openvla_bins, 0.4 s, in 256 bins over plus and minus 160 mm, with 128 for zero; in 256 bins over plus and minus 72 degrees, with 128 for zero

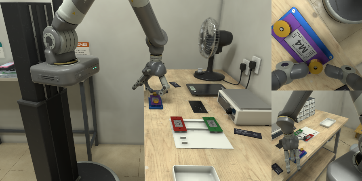R 99 14 1077, 0 93 37, -74 -25 63, 25, tips 0 -26 158, 30 120 161, 0 23 160, -30 125 157. Camera 459, -1 -93 -38

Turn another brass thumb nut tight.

128 128 127 128 54 98 27 128 131 128 128 130 127 128 125 128 128 128 128
